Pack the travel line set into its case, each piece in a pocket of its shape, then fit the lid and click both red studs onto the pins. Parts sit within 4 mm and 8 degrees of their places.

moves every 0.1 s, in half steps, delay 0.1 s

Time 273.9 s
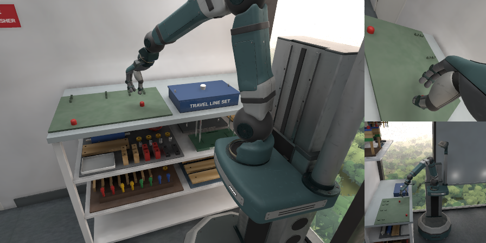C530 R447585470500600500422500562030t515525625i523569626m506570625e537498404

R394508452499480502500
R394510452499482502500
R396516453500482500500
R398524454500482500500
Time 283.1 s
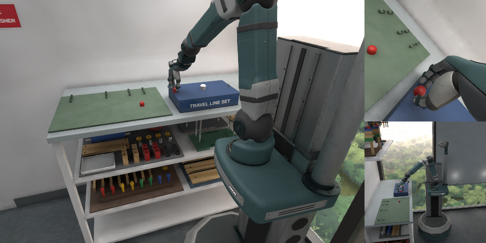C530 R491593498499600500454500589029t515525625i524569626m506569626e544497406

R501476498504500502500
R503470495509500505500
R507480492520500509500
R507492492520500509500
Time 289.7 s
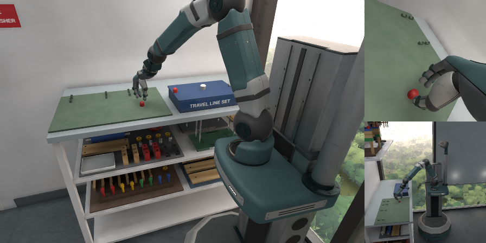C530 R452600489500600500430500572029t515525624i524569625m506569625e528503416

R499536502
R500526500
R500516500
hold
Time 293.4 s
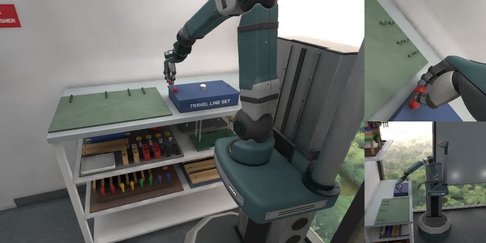C530 R489584500499600500453500588014t515532624i524560625m506561625e544497405

R609500534500526500500
R611500535500526500500t500515495i499493498
R612498533501526498500
R613500531499526497500
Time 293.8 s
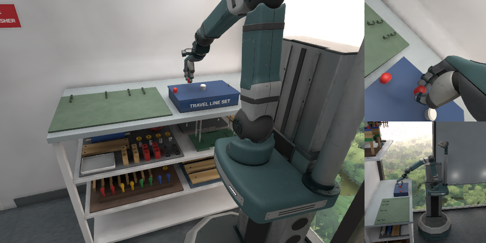C530 R511584507499600500471499596014t515532624i524560625m506561625e548496403

R613500531498526499500
R612500533500526500500
R612500533501526498500
R612500533501524498500
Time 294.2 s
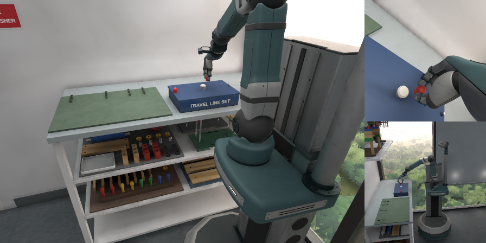C530 R534583513499600500490500600014t515532624i524560625m506561626e550496403

R608500531501524498500
R601504527501522498500
R574514519501516498500
R546524511501510498500
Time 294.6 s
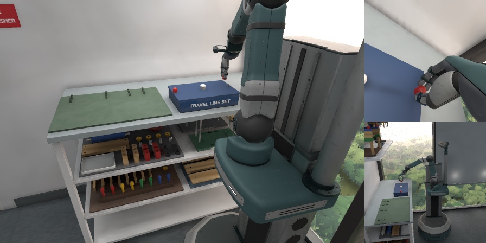C530 R555584519499600500507500600014t515532624i524560625m506561626e552497408

R524528506
R511524501
R503514499
hold
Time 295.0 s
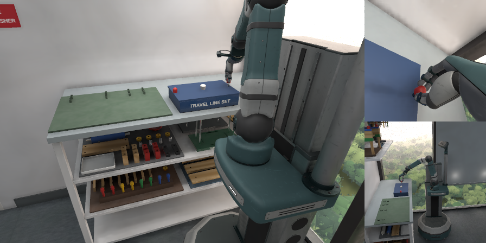C530 R559589520499600500510500600014t515532624i524560625m506561626e553498412

hold
R502504501500502500500
R503508499
R501510498500502500500
R500512500
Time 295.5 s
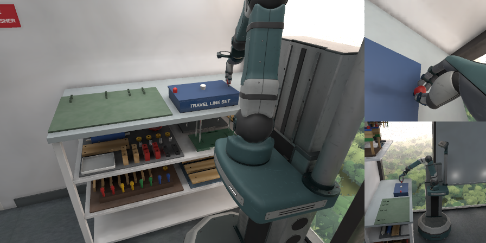C530 R559590520499600500510500599014t515532624i524560625m506561626e553498412

R500512500
R500510500500500500500
R500506500
hold
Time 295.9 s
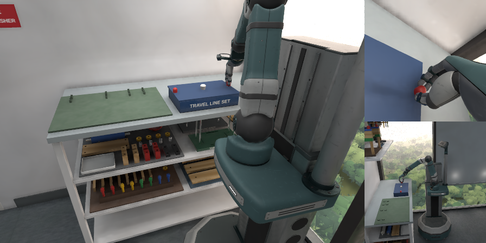C530 R559592520499600501511500599014t515532624i524560625m506561626e553498413

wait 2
Rt500508498i499496499m500496498
Rt500499500i500499500m500499500
Rt500498500i500502500m500502500
Rt500496500i500504500m500504500
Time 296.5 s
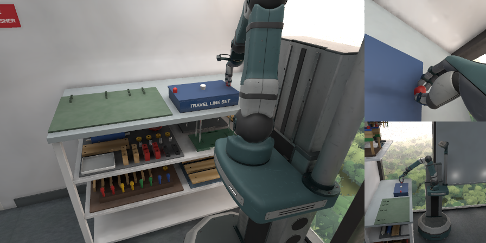C530 R559593520499600501511500599015t515531624i524561626m506561626e553498413

Rt500495500i500508500m500507500
Rt500495500m500506500
Rt500498500i500504500
Ri500501500m501501500
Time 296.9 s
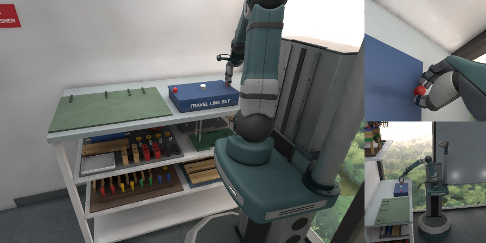C530 R559593520499600501511500599027t515526624i524568626m506568626e553498413

R500490500
R501476498503500499500
R500470496510500499500
R500480491522498496500
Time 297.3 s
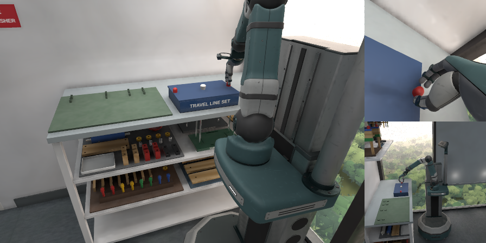C530 R559591520499600501511499599028t515525624i524569626m507569626e553498412

R499492488522498496500
hold
hold
hold
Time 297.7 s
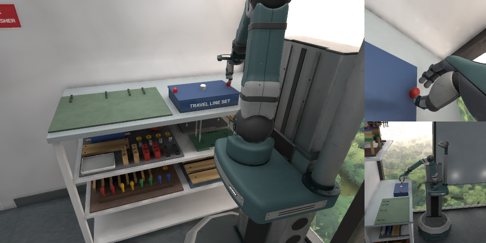C530 R559588519501599514510486599028t515525624i524569626m507569626e552497406

Rt500505500i500494500m500494499
hold
Ri500494500m500494500
Rt500504500i500494500m500495500
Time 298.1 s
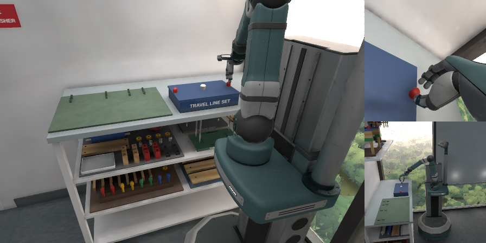C530 R559588519501599514510486599021t515529624i524564626m507564625e552497406

Rt500504500i500494500m500495500
Ri500494500m500495500
Rt500504500i500494500m500495500
Rt500504500i500493500m500495500
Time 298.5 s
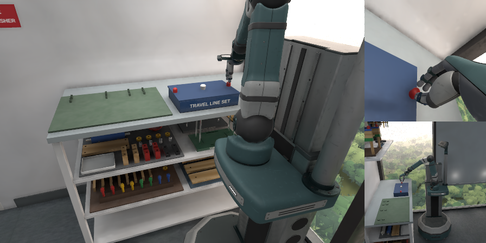C530 R559588519501599514510486599010t515533624i524558626m507558625e552497406

Rt500504500m500495500
Rt500504500m500495500
Rt500504500i499498499
Rt500505500
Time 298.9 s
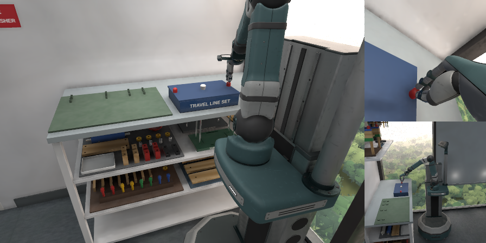C530 R559588519501599514510486599000t515537624i524551626m507552626e552497406

Rt500505500
Rt500504499i500498499m499498499
hold
hold
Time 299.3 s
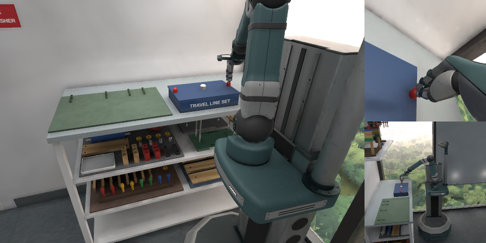C530 R559588519501599514510486599000t515541625i524550625m506551626e552497406

Rm500498499
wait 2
R500504500
R501508498
R501512498
R500512500
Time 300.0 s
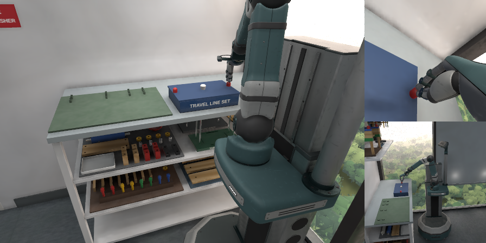C530 R559589519501599514510486599000t515541624i524550625m506550625e553497406

R500512500
R501516498
R501520498
R501524498498498499500
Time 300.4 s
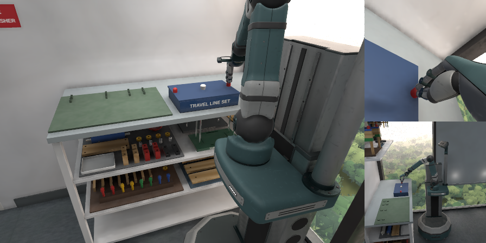C530 R559590519501599515510485598000t515541624i524550625m506550625e553497407

Ri499499500
hold
hold
R503496499t500500499i500502500m500503500
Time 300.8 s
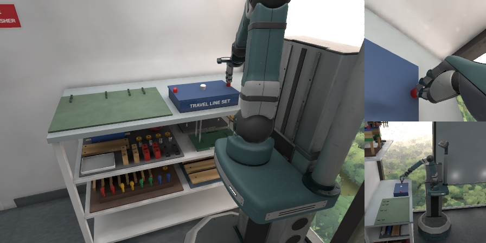C530 R559590519501599516509484598000t515540624i524549625m506549625e553497407

R503468499t500488501i502515502m501516502
R502426501t500474501i503529502m501526502
R501398498t500471500i501529500m500526500
R501388498i499521498m499520499
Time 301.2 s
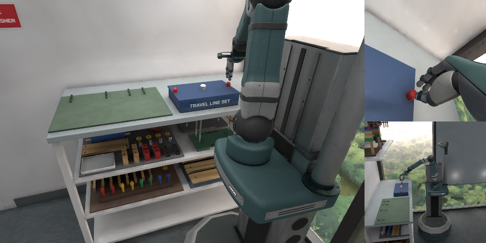C530 R559582519501599514509486599019t515529625i526564627m507564626e552497403

R502390501i498510498
R500400500
R500416500i499501500m500502500
R500450500
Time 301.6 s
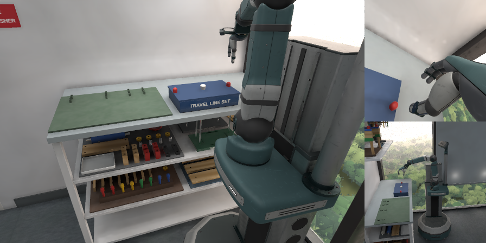C530 R559559519502599514509486599059t515510624i524584625m506584625e552496396

hold
hold
hold
hold
